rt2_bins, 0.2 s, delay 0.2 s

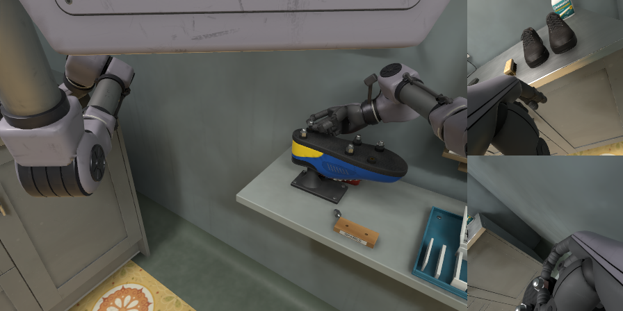R 424 -221 938, -20 91 -36, 93 6 -35, 5, tips 16 31 108, 22 58 109, 5 45 63, -12 42 56, -28 40 52. L 475 382 953, 10 3 -99, -43 -90 -7, 96, tips 15 12 123, 26 -105 124, 5 -106 125, -16 -106 122, -40 -102 103. Base. Camera -280 17 1320, 84 -5 -54, -6 -100 -1

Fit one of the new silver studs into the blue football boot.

0 128 128 128 128 128 128 234 128 127 128 128 129 128 128 128 128 128 128 128 128 128 128 128 128 128 128 128 128 0 128 128 128 128 128 128 128 128 128 128 128 128 128 128 128 128 128 128
